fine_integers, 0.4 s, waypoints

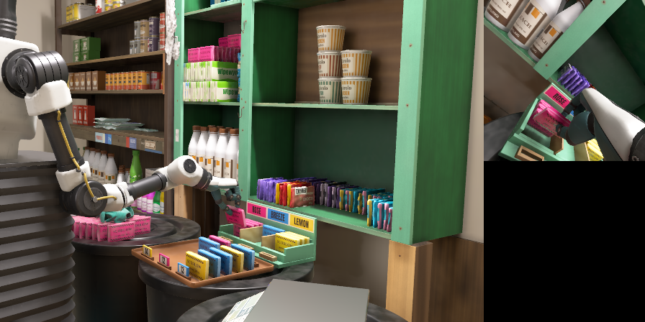R 605 -312 754, 38 -21 -90, 88 -21 42, 6, tips 15 32 124, 16 60 125, 7 45 63, -10 43 56, -22 41 51. Base. Camera -635 -1417 1087, 75 65 -11, 66 -75 2
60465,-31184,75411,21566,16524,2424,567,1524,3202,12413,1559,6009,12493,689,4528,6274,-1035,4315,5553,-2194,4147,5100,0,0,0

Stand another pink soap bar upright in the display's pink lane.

60925,-31287,71856,21568,16529,2423,0,1632,4601,11999,1714,4788,12094,686,4543,6288,-1058,4350,5529,-2137,4086,5173,5,7,0
